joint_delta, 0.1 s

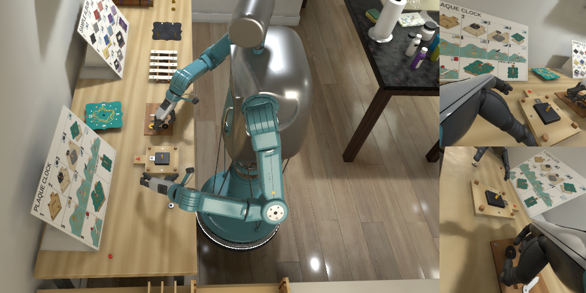R joints 29 26 -52 122 22 -77 22, 387 -40 14, 0 0 -100, 76 65 0, 23, tips 17 21 107, 17 73 107, 6 44 75. L joints -13 33 12 119 78 -55 15, 391 237 62, 1 -79 -62, -100 -1 0, 96, tips 15 12 123, 21 -106 124, 4 -106 125. Torso joints 308. Base. Camera 313 1066 1333, -9 -60 -79, -100 4 8

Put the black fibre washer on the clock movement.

R500500500501500500500494t501505499i501495500m500500500 Lt500500500i500500500m500500500
